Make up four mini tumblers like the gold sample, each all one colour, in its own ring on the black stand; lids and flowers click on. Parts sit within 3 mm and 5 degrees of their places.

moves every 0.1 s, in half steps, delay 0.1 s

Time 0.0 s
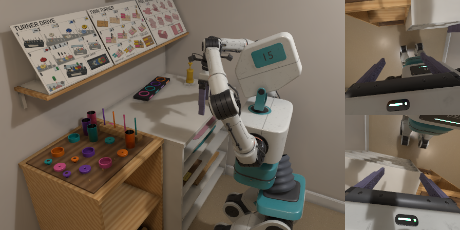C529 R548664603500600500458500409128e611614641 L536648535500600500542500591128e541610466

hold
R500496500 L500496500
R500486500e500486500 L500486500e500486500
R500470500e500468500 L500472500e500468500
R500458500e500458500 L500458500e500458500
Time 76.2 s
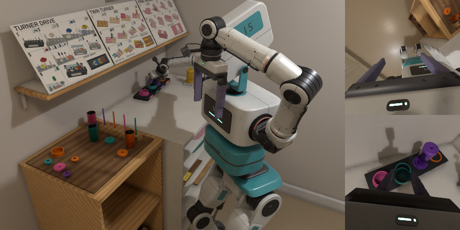C529 R461704731463576554583500556057e550635657 L528617473500600500458500591128e584579431

hold
hold
hold
R491502514
R482504526
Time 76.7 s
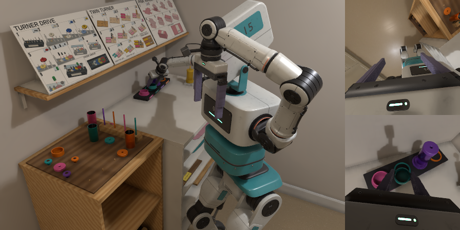C529 R462705731464577554583500556057e549635657 L528617472500600500458500591128e584579431

R479508531
R480512531500500500500
R486516521
R495516509
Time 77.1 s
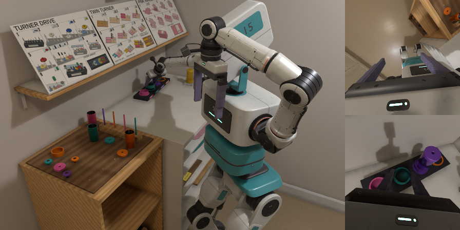C529 R457707737465577553583500556057e541639658 L528617472500600500458500591128e584579431

R499516502
R500514500
R500510500
hold
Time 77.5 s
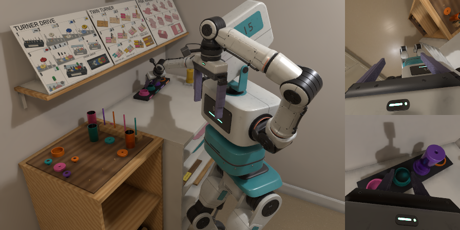C529 R457710738464576554583500556057e539640658 L528617472500600500458500591128e584579431

hold
R500504500498500499519
hold
hold
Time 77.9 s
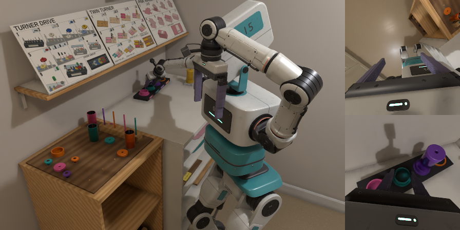C529 R457710738464576554583500556057e539640658 L528617472500600500458500591128e584579431

hold
hold
hold
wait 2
R504482495
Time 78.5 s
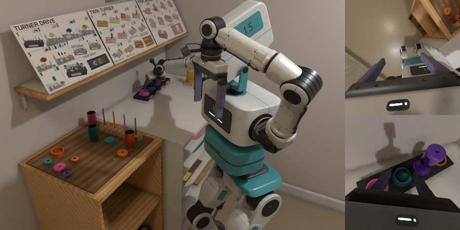C529 R457710738464577553583500556076e539640658 L528617472500600500458500591128e584579431

R506464489
R507458481504498501500
R504462470509496505500
R498474451514494509500
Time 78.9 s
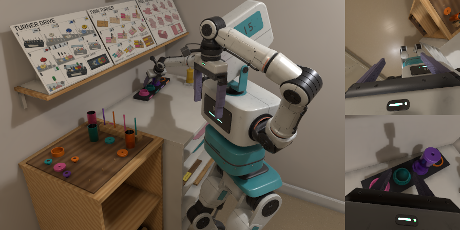C529 R458703735463575555583500556076e546636658 L528617472500600500458500591128e584579431

R489486428517492512500e551486493
R478492412515490512500e547502493
R471490403513490511500e535514496
R468488400511490510500e527516497
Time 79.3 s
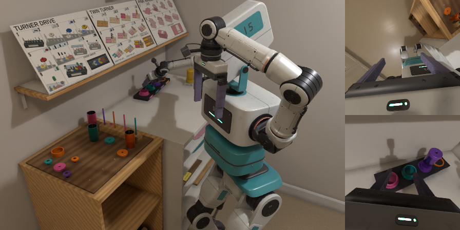C529 R455700718453565560579499561076e556635656 L528617472500600500458500591128e584579431

R465484401509490510500e513512498
R465482401506490506500e497512501
R464482403505490504492e492512504
R462480402503490503500e483504505
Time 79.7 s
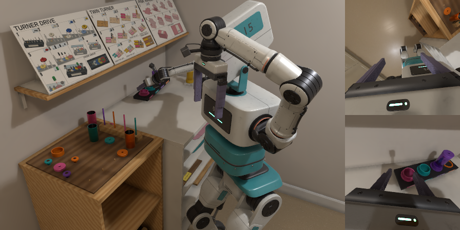C529 R447696696445557561574500567076e557638656 L528617472500600500458500591128e584579431

R462478402501490503500e475506506
R464478403502490501500
R462476402502488501500
R462478402500488500500
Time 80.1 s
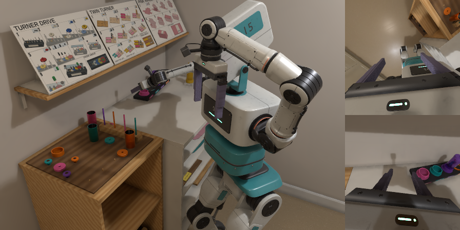C529 R439691674440555557569500573068e549638658 L528617473500600500458500591128e584579431

R462476404498490499500e445512506
R462476404500490500500e437514503
R462478402500488500500e432510499
R462478402500488500500e427514496
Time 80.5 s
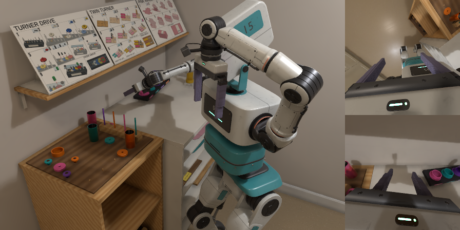C529 R431686652435555552562500578068e536641658 L528617472500600500458500591128e584579431

R460476403500488500500
R461480401498488499500
R461480401500488500500
R461482401500488500500
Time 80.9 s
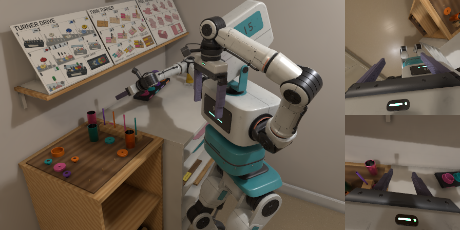C529 R423680630431556546555500584068e517643655 L528617473500600500458500591128e584579431

R461486401500488500500
R458488403499488502500
R456492402501490503500
R456498402502490505500
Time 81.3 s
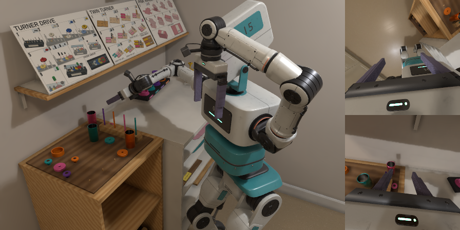C529 R414677608427555540547500588068e497646645 L528617473500600500458500591128e584579431

R455506404502490507500
R458520409504494508500
R458534415505498510500e432520427
R462544427506502513500e442522429
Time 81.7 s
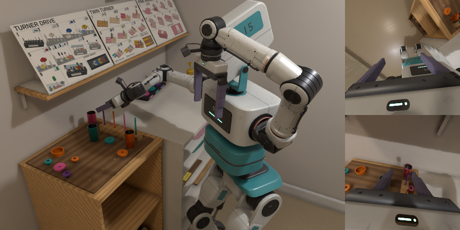C529 R404680587422551537543500590068e481650631 L528617473500600500458500591128e584579431

R469546443505504515500e455526435
R479540463506504513500
R487532476505504510500
R492520487
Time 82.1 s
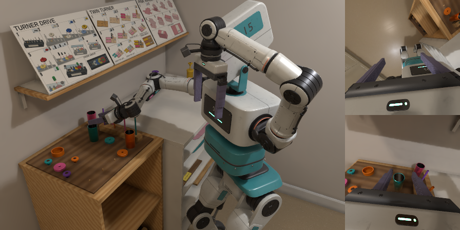C529 R398689577419542542546500589068e474654621 L528617472500600500458500591128e584579431

R496512492501502503500
hold
hold
hold
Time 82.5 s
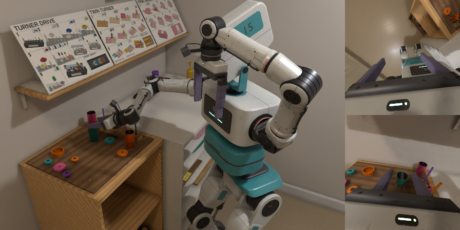C529 R397692575419539544548500588068e472656617 L528617472500600500458500591128e584579431

R490512505
R482528509
R481540510
R485542507
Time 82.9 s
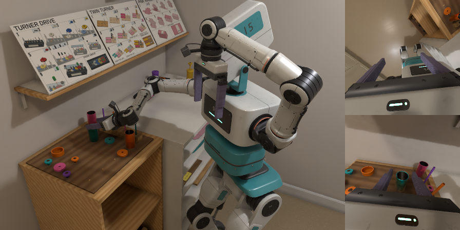C529 R395696576419539544548500588068e473658617 L528617472500600500458500591128e584579431

R490532505
R495522502
R497510501
hold
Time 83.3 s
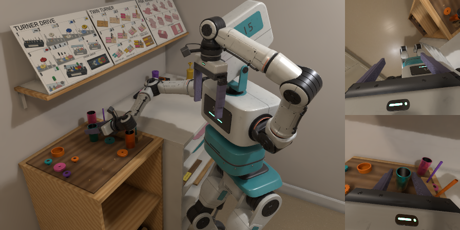C529 R393702577419539544547500588068e473660616 L528617472500600500458500591128e584579431

hold
R499500502500500500470
hold
R500500500
hold
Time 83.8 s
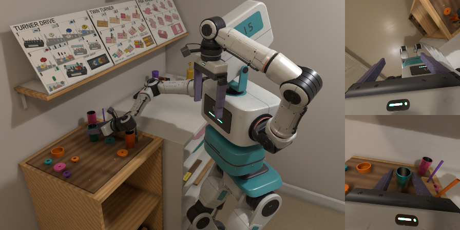C529 R393702577419539544547500588050e473660617 L528617472500600500458500591128e584579431

hold
hold
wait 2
R501484498500498500500
R500466494500496500500
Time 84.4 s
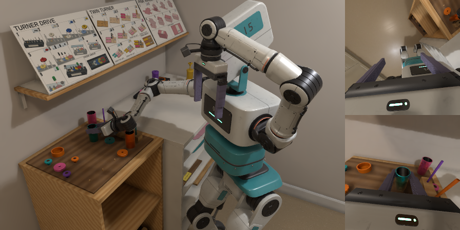C529 R393701577419539543547500588049e473659617 L528617472500600500458500591128e584579431

R495452479500490500500
R492448461500482500500
R492448457500480500500
R495448466500484500500
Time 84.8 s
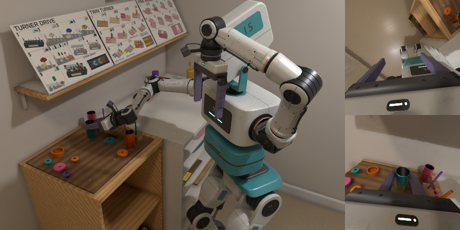C529 R391690570414539534537500593049e473655618 L528617472500600500458500591128e584579431

R506446489499486502500
R518444515499488502500
R532442541499488502500
R541442559501486503500
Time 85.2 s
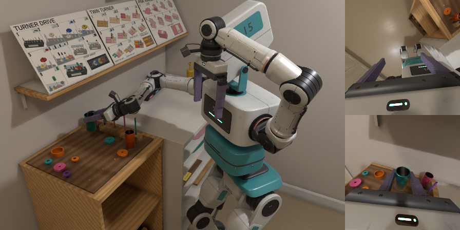C529 R395678572411539525527500596049e478651627 L528617472500600500458500591128e584579431

R544442573501486503500
R544446579500490500500
R545450582500492500500
R545456582500494500500
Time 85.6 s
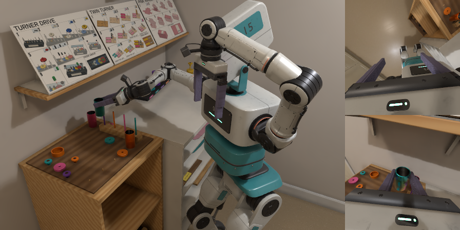C529 R404667587409538517519500598049e492647642 L528617473500600500458500591128e584579431

R546460586500496500500
R547462589e613496546
R547466591501502498500e608504532
R545470594501506498500e601508521
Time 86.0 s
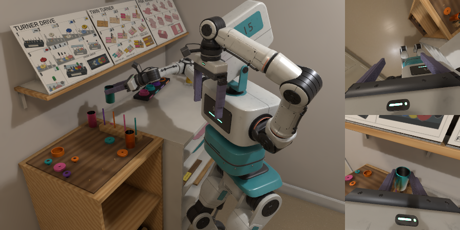C529 R416658609409538515516500599049e523644657 L528617473500600500458500591128e584579431

R546476597499512497500
R545480601499518497500
R544488603501522496500
R546494605501528498500e558508497
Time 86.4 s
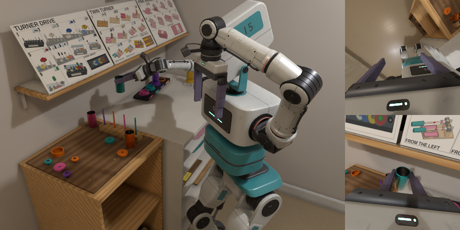C529 R426653631412540526528500596049e542645659 L528617472500600500458500591128e584579431

R547498608500534500500e550508496
R547500608503536503500e548504496
R548502604504536508500e545504493
R547502601505536510500e537510492
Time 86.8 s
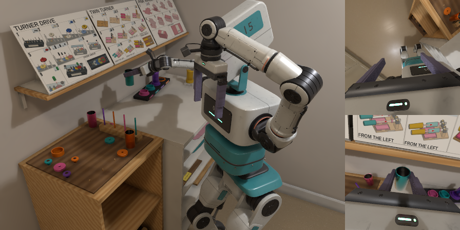C529 R436653655421537548552500585049e554647657 L528617472500600500458500591128e584579431

R545498601509536512500e534504493
R543496600511534510500e524504493
R543498602511534510500e517506493
R540498603511534510500e512504496
